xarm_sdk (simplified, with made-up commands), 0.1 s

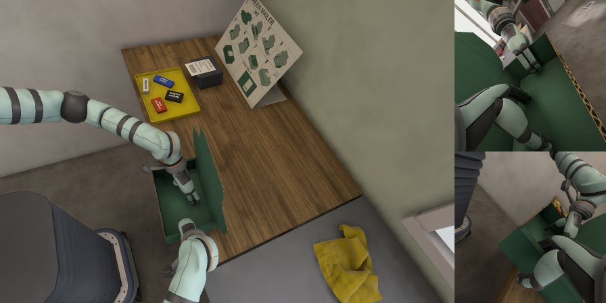R 495 -108 802, 6 -7 -100, 7 100 -6, 31, tips 12 19 104, 17 65 106, 4 60 105. L 532 21 793, 1 -1 -100, -36 93 -1, 76, tips 12 6 104, 18 -83 106, 3 -83 104. Base. Camera 446 -250 1557, 32 42 -85, 90 -41 14
right.set_servo_cartesian([494.8, -108.0, 801.6, -176.4, 3.7, 175.9])
right.set_gripper_position(325)
right.move_thumb(12.4, 19.0, 104.3)
right.move_index(17.4, 64.9, 105.5)
right.move_middle(3.6, 59.9, 105.0)
left.set_servo_cartesian([532.4, 20.9, 793.1, -179.2, 0.2, -159.2])
left.set_gripper_position(804)
left.move_thumb(11.5, 6.0, 103.8)
left.move_index(18.0, -82.7, 105.8)
left.move_middle(2.9, -83.1, 104.0)
base.move(0.0, 0.0, 0.0)

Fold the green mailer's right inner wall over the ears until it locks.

right.set_servo_cartesian([495.7, -108.4, 800.8, -176.4, 3.7, 175.9])
right.set_gripper_position(298)
right.move_thumb(12.3, 19.1, 104.3)
right.move_index(17.4, 59.9, 105.5)
right.move_middle(3.6, 59.7, 105.0)
left.set_servo_cartesian([531.5, 21.3, 785.4, -180.2, -0.2, -159.3])
left.set_gripper_position(777)
left.move_thumb(13.0, 3.1, 104.4)
left.move_index(18.1, -83.3, 105.7)
left.move_middle(3.2, -82.9, 105.4)
base.move(-0.1, 0.1, 0.0)
